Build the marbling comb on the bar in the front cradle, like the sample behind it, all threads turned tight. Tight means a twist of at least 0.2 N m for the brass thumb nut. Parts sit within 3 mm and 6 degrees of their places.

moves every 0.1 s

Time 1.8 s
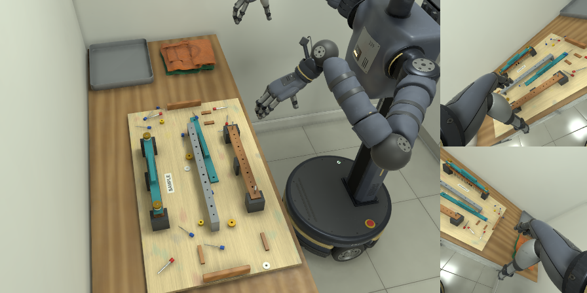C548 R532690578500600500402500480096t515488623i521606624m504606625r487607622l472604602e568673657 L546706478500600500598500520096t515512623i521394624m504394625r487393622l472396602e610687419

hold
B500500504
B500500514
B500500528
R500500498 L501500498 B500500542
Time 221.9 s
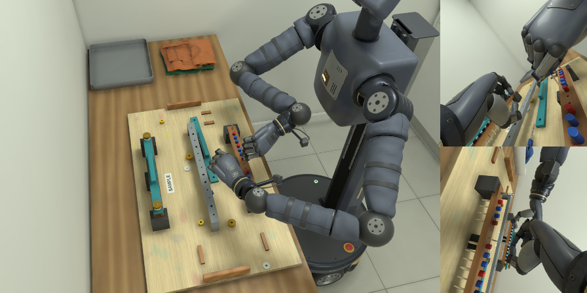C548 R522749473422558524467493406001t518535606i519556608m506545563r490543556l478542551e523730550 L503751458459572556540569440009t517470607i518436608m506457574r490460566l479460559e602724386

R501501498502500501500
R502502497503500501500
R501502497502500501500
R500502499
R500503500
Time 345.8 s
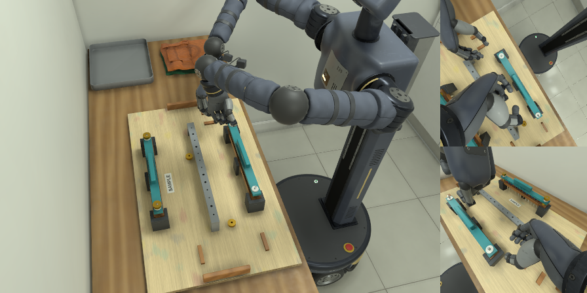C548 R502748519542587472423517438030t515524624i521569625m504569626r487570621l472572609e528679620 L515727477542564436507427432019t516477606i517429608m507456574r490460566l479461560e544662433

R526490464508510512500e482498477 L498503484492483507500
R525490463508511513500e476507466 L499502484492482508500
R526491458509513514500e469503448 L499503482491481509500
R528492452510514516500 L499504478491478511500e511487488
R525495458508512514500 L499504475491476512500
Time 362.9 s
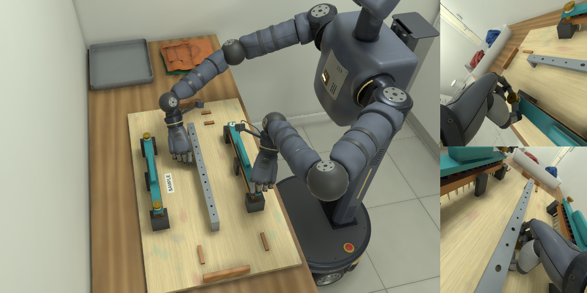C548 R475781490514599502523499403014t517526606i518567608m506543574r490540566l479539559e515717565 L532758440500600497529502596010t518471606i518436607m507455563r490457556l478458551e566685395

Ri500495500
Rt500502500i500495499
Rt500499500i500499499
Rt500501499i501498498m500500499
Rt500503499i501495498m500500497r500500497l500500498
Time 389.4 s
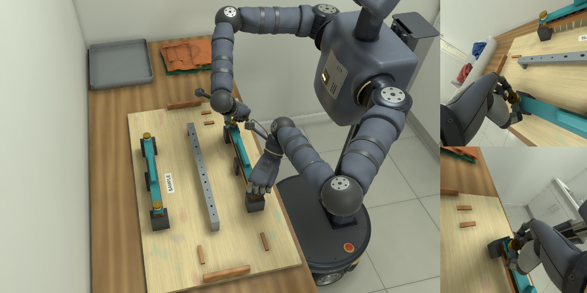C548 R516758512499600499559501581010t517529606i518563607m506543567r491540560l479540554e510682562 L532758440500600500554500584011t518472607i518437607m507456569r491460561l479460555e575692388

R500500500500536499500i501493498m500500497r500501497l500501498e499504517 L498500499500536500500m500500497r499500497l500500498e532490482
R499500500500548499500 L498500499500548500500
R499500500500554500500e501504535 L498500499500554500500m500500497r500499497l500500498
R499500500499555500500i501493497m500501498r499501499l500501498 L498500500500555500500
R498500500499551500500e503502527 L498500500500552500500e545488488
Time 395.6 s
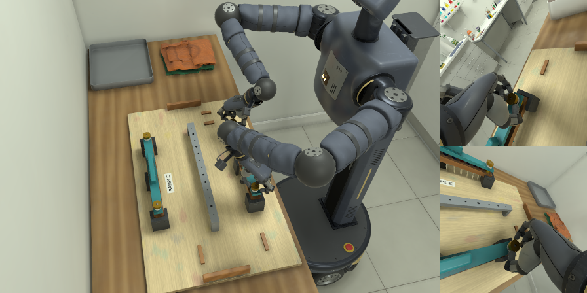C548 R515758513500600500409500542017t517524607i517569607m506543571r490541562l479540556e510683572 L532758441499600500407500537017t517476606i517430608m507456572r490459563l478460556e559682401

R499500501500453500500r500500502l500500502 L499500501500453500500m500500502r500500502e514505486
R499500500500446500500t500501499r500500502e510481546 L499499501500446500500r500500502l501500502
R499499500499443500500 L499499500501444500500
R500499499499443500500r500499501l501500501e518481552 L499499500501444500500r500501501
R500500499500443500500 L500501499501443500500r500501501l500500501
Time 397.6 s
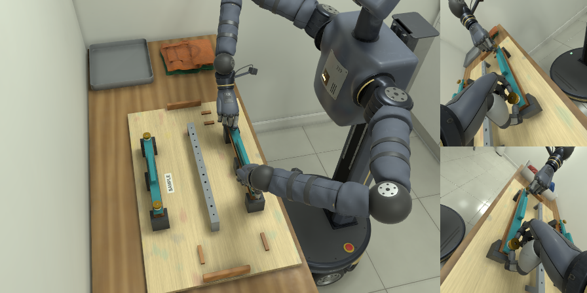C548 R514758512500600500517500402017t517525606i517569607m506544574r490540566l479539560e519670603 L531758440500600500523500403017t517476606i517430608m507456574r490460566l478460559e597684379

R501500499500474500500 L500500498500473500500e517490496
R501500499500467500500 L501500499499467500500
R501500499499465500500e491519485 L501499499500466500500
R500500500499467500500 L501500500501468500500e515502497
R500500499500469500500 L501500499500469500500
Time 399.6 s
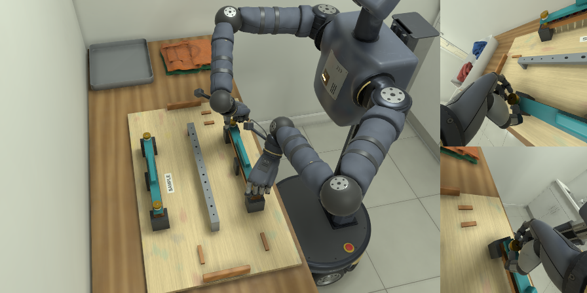C548 R515758512500600499556501583017t517525606i517569607m506544574r490540566l479539560e510682561 L532758440500600500551500586018t517476607i517430608m507456574r490460566l478460559e574692389

hold
Rt501505500i501495500 Lt500495500i500505500
hold
Lt500498500i500505500
Rt499498500i500495500 Lt500501500i501505500
Rt500498500i500499500 Li501505500
R500500501t500501499i500498499m500500499r500500499l500501499 Li500503500
Rt501505498i501496498m500500497r500500497l501500497 Lt500497499i500501499
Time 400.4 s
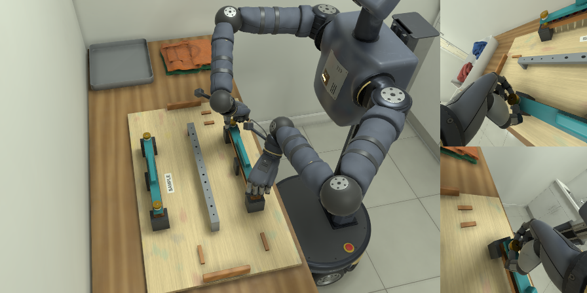C548 R515758513500600499556501583013t517526606i518564608m506544574r490540566l479539560e510682562 L532758440500600500551500586013t517475607i518438609m507456574r490460566l478460559e574692389

Rt501506498i501495498 Lt500494498i500503498m500500497r500500497l501500498
Rt500506498i501494498m500500497r500500497l501500497 Lt500493497i501505496
Ri501494498m500500497r500500497l501500497 Lm500500497r500500497l501500497
Rt500506498m500500497r500500497 Lm500500497r500500497
Rm500500497r500500497l500500498 Li501506498m500500497l501500498
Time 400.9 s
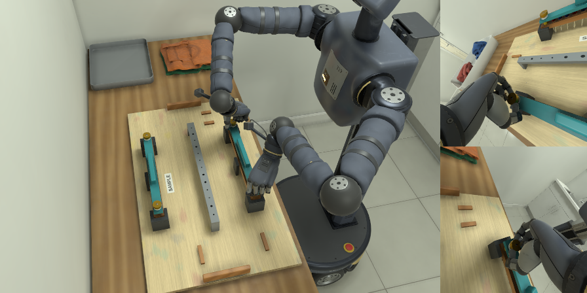C548 R515758512500600499556501583010t517528606i518563607m506544569r491540561l480539555e510682561 L532758440500600500551500586011t518472606i518437607m507456570r490460563l479460556e574692389

R500500500500507500500m500500497r500500497l500500498 L499500499500508500500t500496498m500500497r500500497l500500498
R500500500500521500500e499503508 L499500499500521500500m500500497r500500497l500500498
R500500500500536500500m500500497r500501498l500501498 L499500499500535500500
R500501500500548500500e500506528 L498500499500547500500m500500497r500499497l500499498
R499500499500554500500m500500497r499501498e501504534 L498500499500554500500e557491475
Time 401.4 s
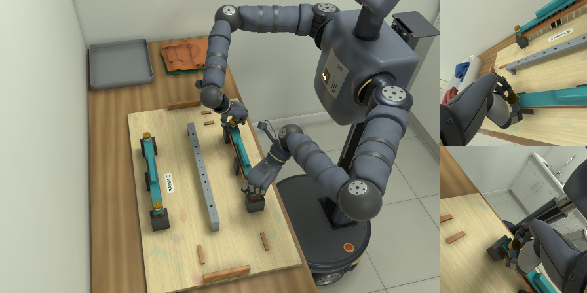C548 R515758512499600500588501548010t517529606i518564608m507544565r491540558l479540552e509684568 L532759440501600500584499554010t518472607i518437608m507456566r490460559l479460553e586689382

R499500499499555499500 L498500499500556500500m500500497l500499498
R498500500499551499500m500501498r499501499l500501499e503504527 L498500499500552501500e546488488
R498500500499544499500 L499500500500545501500t498497498m500499498r500499499l500499499
R498500500499539501500 L499501500501540500500
R499500500499536500500t501504498r500502499l500501499e509496532 L499501500501536500500e507489500
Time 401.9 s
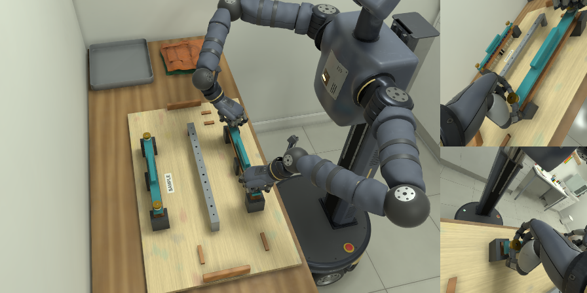C548 R515758512500600500593500463010t517529606i518564608m507545563r490541557l478541551e512684588 L531759440501600499595499468011t518471607i518437608m507455563r490459557l478458551e606683377

R499500501500532500500 L499500500501533500500r500499499
R499500501500530500500 L499500500500530500500
R498500500500529500500 L499500500500529500500e494500501
R498500501499530500500 L499501500500530500500
R499500501500532500500e509485517 L500501500501533500500
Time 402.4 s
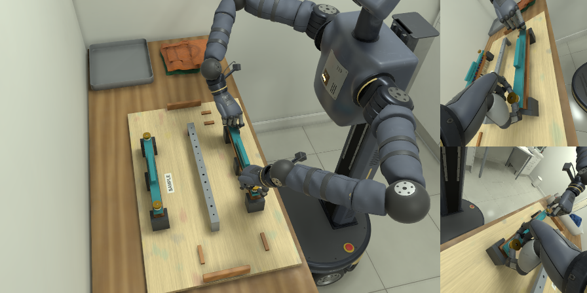C548 R514758512500600500558500418010t518529606i518564608m506545562r490543556l478542551e516681601 L531759440500600499563499422011t518471606i518436608m507455562r490458556l478458551e604681377

R498501501500534500500 L500500500501535500500
R498501501500532501500e507472505 L500500500501533500500
R499500502500523501500 L500500501501524500500
R499500501500514500500 L500500501500516500500
R499501501500511500500 L500500500500512500500
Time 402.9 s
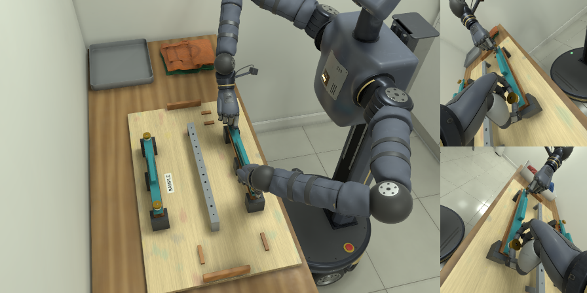C548 R514758512500600499513499401010t518530606i518564608m506545562r490543556l478542551e519669603 L531758440499600500519500402011t517471606i518436608m507455562r490458556l478458551e596683379

R499501501500510500500 L500500500500511500500
R499501501501510500500 L501501500500510499500
R498501501501510501500 L500501500500510499500
R499500502501510501500e502471478 L500500500500510500500
R500501502501510500500e502485490 L500500500500511500500
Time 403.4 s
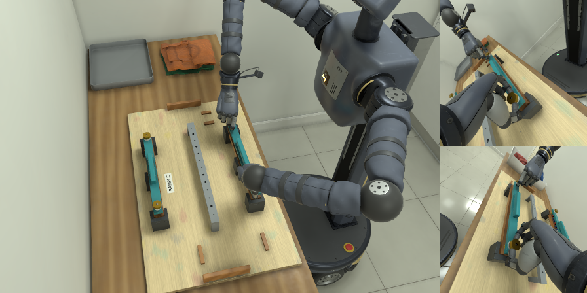C548 R514758512500600499494499400010t518530606i518565608m506545562r490543556l478542551e520656595 L531758440500600500499500400011t517471606i518436608m507455562r490458556l478458551e592684380

R500501502500510499500e500504504 L500500500500511500500
R499501502500511500500e500519518 L500500500499510500500
R500501502501518500500 L500500500499517500500e485498506
R500501502501531500500 L500500500500531500500
R498501503501541500500 L500501500500541500500
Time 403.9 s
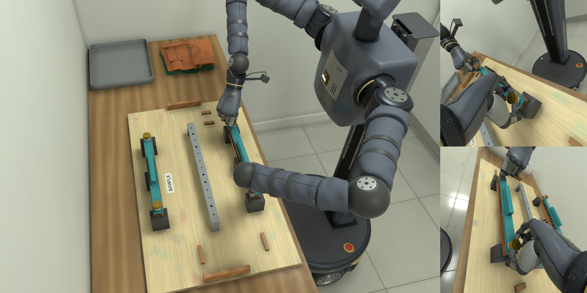C548 R515758512501600500463500407010t518530606i518565608m506545562r490543556l478542551e520670605 L531758441500600500467500406011t517471606i517436608m507455562r490458556l478458551e584684383

R497501503500549501500e493540499 L500501500499548500500e462499521
R498501503500555501500 L501501500499553500500
R498500503500557501500e481523461 L501500500500556500500e464495526
R499500503501558500500 L501500500500557499500
R500501502501558500500e483514444 L501501499499556500500e473496524
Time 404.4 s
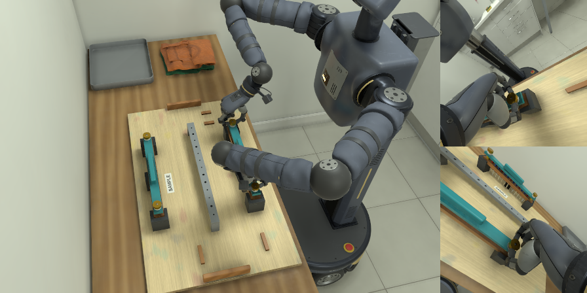C548 R515758513500600499405500468010t519529606i518564608m506545562r490543556l478542551e513686592 L532758441499600501406500465011t517471606i518436608m507455562r490458556l478458551e565683395

R501501503501556500500e488512445 L501501499499555500500
R501500502501549500500e492500454 L501500499499548500500
R501500502502539500500 L501500499500538500500
R501500503502523500500e498488477 L501500499500522500500e498499502
Rt498505498i501493497 Le498497503
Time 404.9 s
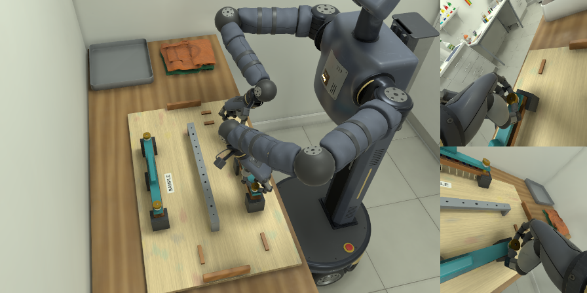C548 R515758513499600499414500551011t519529607i518563608m506545562r490543556l478542551e509687571 L532759441500600500412500548011t516471607i518436608m507455562r490458556l478458551e558681402

R500500503501502499500 Li502508496r499499500
L500500500
hold
R500500500500500500500 L500500500500500500500
hold
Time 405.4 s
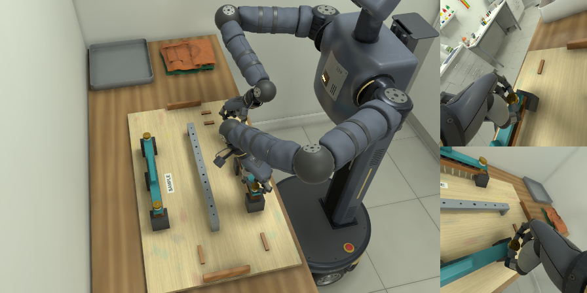C548 R515758513499600499416500554011t518528607i518563608m506545562r490543556l478542551e509686570 L532759441500600499414500551011t516471607i518437608m507455562r490457556l478458551e558680403

hold
hold
R500500500500500500500 L500500500500500500500
hold
hold
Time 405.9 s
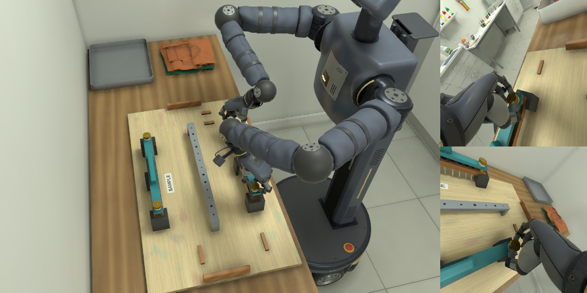C548 R515758513499600498416500555011t518528607i518563608m506545562r490543556l478542551e509686570 L532759441500600499414501552011t516471607i518437608m507455562r489457556l478458551e557680403

hold
Lt501497499i500507497
R500500501t499503499i500497499 Lt501499499i500504498
R500500503501500499500t500499500i500499500 L500500499501498500500t500500499i501500500
R500501503t500498500i500501500 Lt500502500i501499500
R500501503t499497500i500503499 L500500500501498500500t499503501i500497500
Rt499496501i500504500 Lt500504501i500496500
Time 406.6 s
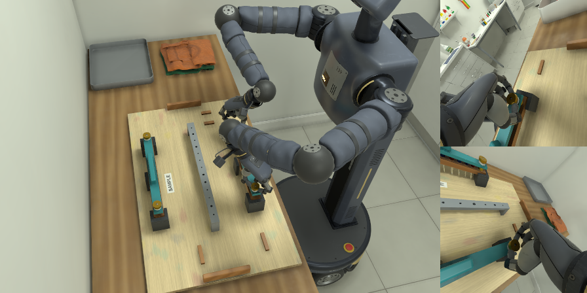C548 R515758513500600499416500555013t519526607i518564608m506545562r490543556l478542551e509686570 L532759441500600499414500550013t516473607i518435608m507455562r489457556l478458551e558680403

Rt499497500i500504500 Lt500504501
Rt499497499 Lt500501499i499497500m500501503r500501502l500501502
Rt499500499i499502500m500499503r500499502l500499502 Lt501500499m500501506r501503504l501502503
Rt500501499m500499506r500499504l500499503 Lm500500507r500502506l501502506
Rr500497505l501498506 Lm500500506r500501504l500500504
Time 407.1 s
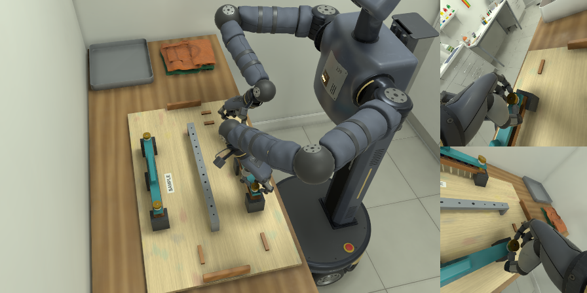C548 R515758514500600499416500555019t517523607i517569608m506544564r490542557l478541552e509686571 L532759441500600500413500550018t516476607i517430608m507456567r490459559l478460553e558680403

R500500500500492500500m500500506r500499506l501499503 L500500500500493500500m499500506l500500503
R500500500500479500500t500501500m500500506r500500504 L500500500500479500500r500500502l500500502
R499499500500464500500r500501503l500500502e503484524 L499500500500464500500
R499499500500452500500m500500503r500500502 L499500501500453501500m500500501r500500502
R499499500500446501500r500500502e510481547 L499500501500446501500r500500502l501500501e520505481
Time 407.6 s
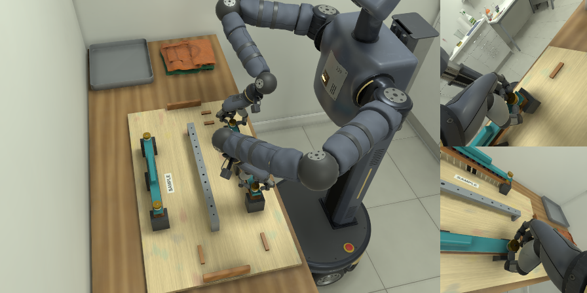C548 R514758513501600500400501509017t517524607i517569608m506544573r490541564l478540557e511680580 L532759441500600500400500504018t517476607i517430608m506456574r490460564l478460558e561683399

R500500500500444501500l500500502 L499500500501444500500r500500502
R500500500500443500500r500499501e519483551 L499499500501444500500e531502475
R500500499499443500500e520478543 L499500499501444500500r500500501l500501501
R500499499499445500500 L499500499500446500500
R500499499499449499500l501499501 L500500499500449500500
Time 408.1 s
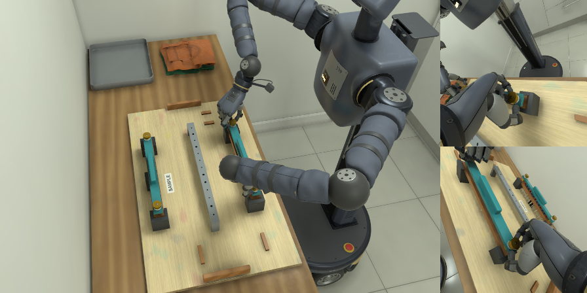C548 R515759513500600501441500419017t517524607i517569608m506544574r490540566l478540559e519669602 L531759441500600499446500416018t517476607i517430608m506456574r490460566l478461560e578684386

R500499499499455499500e506476496 L500500499501456501500e537498482
R498498499499470500500e503463474 L500499499501470501500
R498499499499482500500e501469474 L500499500500483501500
R498499500500488500500e501486487 L500500500500490500500
R499500500500490500500 L500500500500491500500
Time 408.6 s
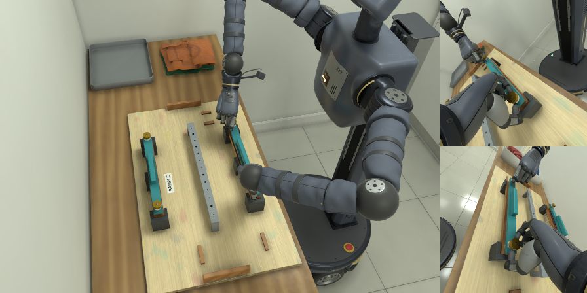C548 R514759513500600500489500401017t517525607i517569608m506544574r490540566l479539560e521655594 L531759440500600500494500400018t517476607i517430608m506456574r490460566l478461560e590684381

R499500501500491501500e499508506 L500499501500490500500
R501500500500490500500e498516512 L500500501500490500500
R502500499500489500500 L500500500500490500500
R501500499500490500500 L500500499500491500500
R500500500500490500500 L500500500500491501500
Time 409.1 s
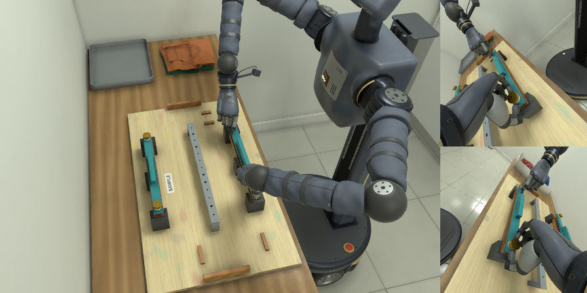C548 R514758513500600500505500400017t517525607i517569608m506544574r490540566l479539560e520664600 L531759440500600500511500401018t517476607i517430608m506456574r490460566l478461560e594683379

R500500500500490500500 L501500500500490500500
R500500500500489500500 L500500499500489500500
R500500500500482500500 L500500499500482500500
R500500500500472500500 L500501499500472500500e517493496
R501500500499466500500 L501500499500466500500
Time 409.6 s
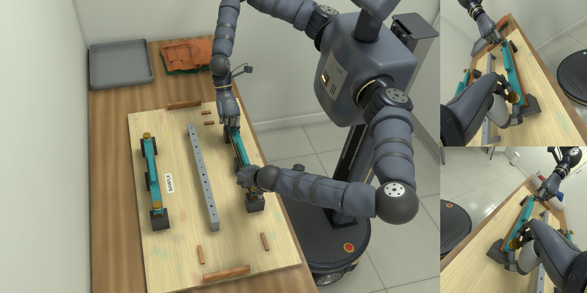C548 R514758513500600500537500407017t517525607i517569608m506544574r490540566l479539560e518677603 L531759440500600500543500410018t517476607i517430608m506456574r490460566l478461560e600682378

R501500499499466500500e491517485 L501499499500466500500
R501500499500467500500 L501500500500467500500e515507497
R501499499500468500500 L500500500500468500500
R501500499500468500500 L500500499500468500500
R500501500500467501500e491503473 L500499499500466500500
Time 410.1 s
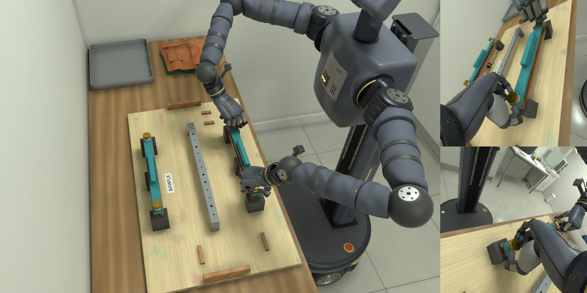C548 R515758512500600499581499441017t517525607i517569608m506544574r490540566l479539560e514684593 L531759440501600500583499445018t517476607i517430608m506456574r490460566l478461560e607684376

R501501501501465501500 L500500499500464501500
R501500500501463500500 L500500499500463501500
R501500500501457500500e493502464 L500500499500457500500
R501500500500451500500e494497458 L500499500500450500500
R501500501500446501500 L500499501500445501500
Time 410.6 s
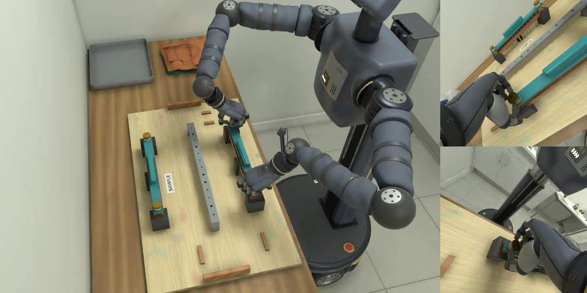C548 R515758512500600499598500519017t517525607i517569608m506544574r490540566l479539560e510684575 L532759439500600500597500523018t517476607i517430608m506456574r490460566l478461560e597688378

R501500501500445501500e499495463 L501500501500444500500e440510525
R501500501501452500500 L501500501499451500500
R500500501501461500500 L501500501499461500500
R500500501500476500500e501494489 L501500501500476499500
R501500500500491501500 L500500500500490499500
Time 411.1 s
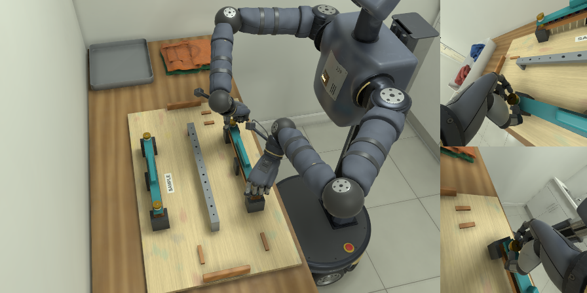C548 R515758513501600499557500582017t517524607i517569608m506544574r490540566l479539560e510682562 L532759440499600500553500585018t517476607i517430608m506456574r490460566l478461560e575693388

L500500500
hold
hold
Rt500503500i500497500 Lt500497500i500503500
Rt500505500i500495500 Lt501495500i501506500
Rt500502500i501495500
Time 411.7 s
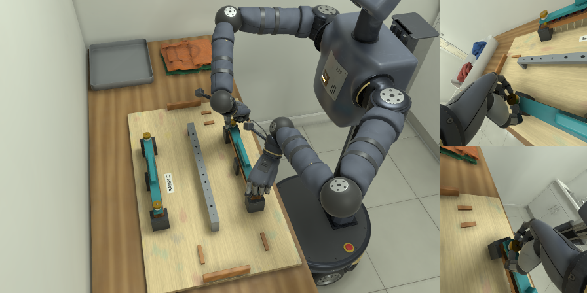C548 R515758513500600500556501583015t517526607i517567608m506544574r490540566l479539560e510682561 L532759440500600500551500586015t517475607i517433608m506456574r490460566l478461560e574694389

Rt500499500i501495500 Lt500501500i501506500
Ri501495500 Li500506499
Ri500495500 Lt500501499i500501499
Rt500503499i500499499 Lt500497498i500502498l501500499
Rt500506498i500497498m500500498r500501498l500501498 Lt501494498i501503498m500500497r500500497l501499498
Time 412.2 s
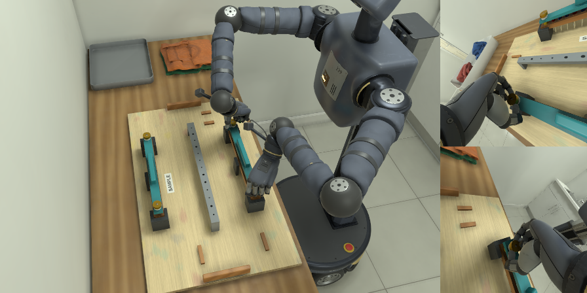C548 R516758513500600500556501583012t517526607i518562608m507544574r490540566l479539560e510682561 L532759440500600500551500586013t517474606i518437608m506456574r490460566l479461559e574694389

Rt500507498i501495497m500500497r500500497l501500497 Lt501493498i501505497l501500497
Rm500500497l501500497 Lm500500497r500500497l501500497
Rm500500497r500500497l501500497 L500499499500501500500t500494498i501507497m500500497r500500497l501500497
R500500500500511500500m500500497r500500497 L499500499500511500500t500495498i501507498m500500497r500500497e508493495
R500500500500525500500m500500497r500500497l500500498 L499500499500525500500m500500497r500500497l500500498
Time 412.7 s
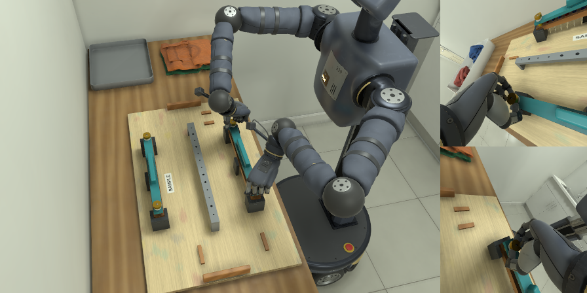C548 R515758512500600500561500580010t517528607i518563608m507544569r490540562l479539556e510682562 L532759440500600500557500582010t518472607i518437608m506456569r490460561l479461555e575692388

R500500500500540500500m500500497r500500497l500500498 L499500499500539500500m500500497r500500497l500500498
R499500500500551499500e500508532 L498500499500550500500
R499500500499555499500m500500497r500501497l500501498 L498500499500555500500m500500497r500499497l500499498e557488477
R499500500499555500500 L499500499500555500500
R498500500500549500500i501494497m500500497l500501498e503503527 L499500500500550500500e541489490
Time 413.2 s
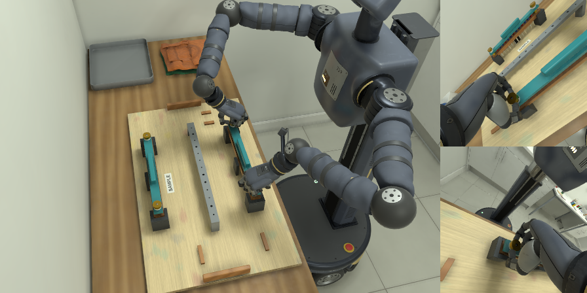C548 R515758512500600500600500495010t517529607i518563608m507544565r491540557l479540552e510685578 L531759440501600500600499501010t519472607i518437608m506456565r490459557l479460552e600687378

R498500500500542499500 L499501500500543501500t498496498i501507497m500499498r500499499l500499499
R498500500499539500500t501503498m500501498r499501499l500501499 L499501500501539501500
R499500500499536500500e509495532 L499500500501535500500e509497499
R499500501499532500500 L499500500500532500500r499499499l500499499e498487501
R499500501499530500500r500502499 L499501499500530500500e494489501
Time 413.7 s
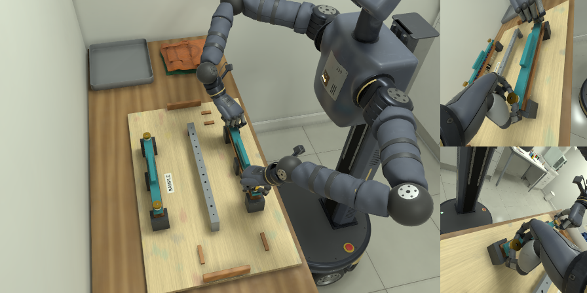C548 R515758512500600500575500434010t517529606i518564608m507545563r490541556l478541551e514683595 L531759440500600499579500439011t518471607i518437608m506455563r490458556l478458551e607682377

R498500501500530500500 L499501499500530500500
R499500501500531500500 L500501500500532500500
R499500501500533500500e510482518 L500501500500534500500
R498500501500535501500 L500501500500535500500
R499500501500529501500 L500500500501530500500
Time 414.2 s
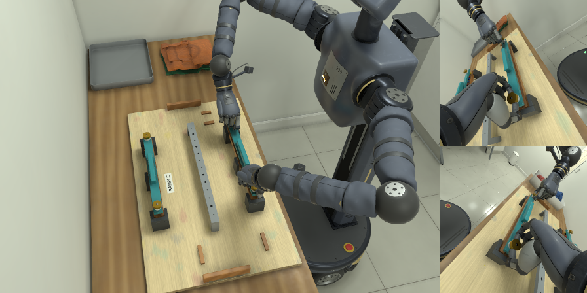C548 R514758512500600500525500403010t517529606i518564608m507545563r490543556l478541551e519675603 L531759440499600499531500405011t518471607i518436608m506455563r490458556l478458551e600683378

R499500501500519500500 L500500500501520499500
R499500501500512500500 L500501500500513499500
R499500501500510500500 L500500500500511500500
R500500501500511500500e501475487 L501500500500511500500
R499500502501511501500 L501501500500511500500
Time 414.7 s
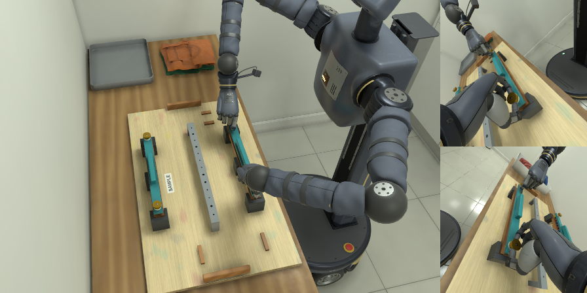C548 R514758512500600499501499400010t518529606i518564608m507545563r490543556l478541551e520664600 L531759441499600500507500400011t518471607i518436608m506455563r490458556l478458551e594684379

R499500501501510501500e502470479 L500501500500511499500
R500500502501510500500e502482487 L500500500500511499500
R500500502500510500500e502494498 L500500500499511500500
R500501501500510500500e500511511 L500501500499511500500
R500501501500513500500 L500500500500513500500
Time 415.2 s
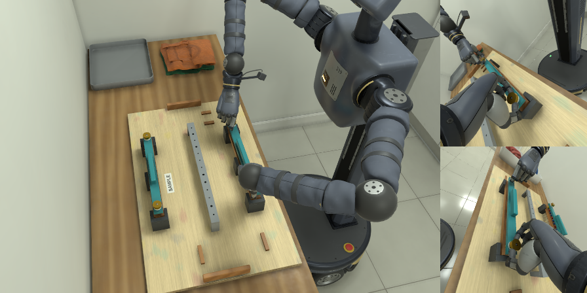C548 R515759512500600500483500401010t518529606i518564608m507545563r490543556l478541551e520658596 L531759441500600500487500401010t517471607i518436608m506455563r490458556l478458551e589685381

R500501502500524499500 L500500500500524500500
R499500502500537500500e500552528 L500501501499536500500e470500514
R498500503500546501500 L500501501499545500500
R498500502500552501500t499501499e489533487 L501500500499551500500e460498522
R499500502500556500500 L501501500499555499500
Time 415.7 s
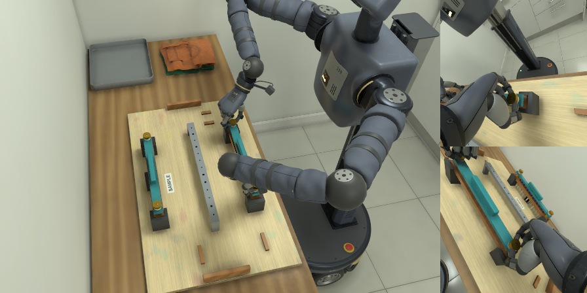C548 R515759513500600500419500441011t518529606i518564608m507545563r490543556l478541551e518681604 L531759441499600500422499437011t517471607i518436608m506455563r490458556l478458551e574685388

R499500502500557500500e480519453 L501501500499557499500e464497527
R500500502500557500500e481512446 L501501500499557500500
R500500502501557500500e485511443 L501500500499556500500
R501500502501553500500e490508450 L501500500499552500500
R501500502501544500500e495496458 L501500499500543499500e492497508
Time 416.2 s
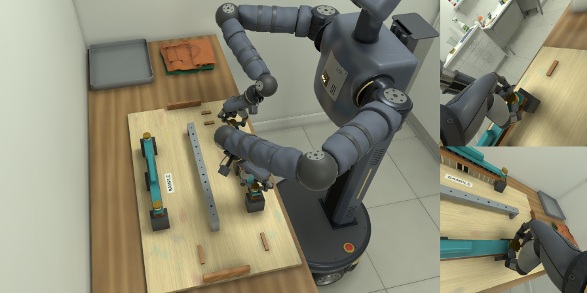C548 R515759513500600499407501536011t518528607i518563608m507545563r490543556l478541551e510688578 L532759441499600500405499532010t517471607i518436608m506455563r490458556l478458551e560683400

R501500502501531500500e497488471 L501500500500530499500e493495508
R501500502501515500500 L501500500500515500500
hold
R500500502 L500500500
R500500502500500500500t498503498i501494497
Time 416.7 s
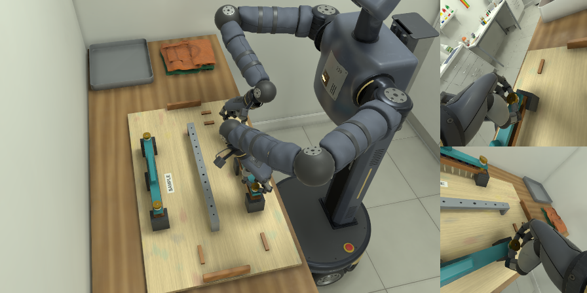C548 R515759513500600500416500554011t518528607i518563608m507545563r490543556l478541551e509685569 L532759441500600500414500550011t517471607i518437608m506455563r490458556l478458551e558681402

hold
hold
R500500500500500500500
hold
hold
hold
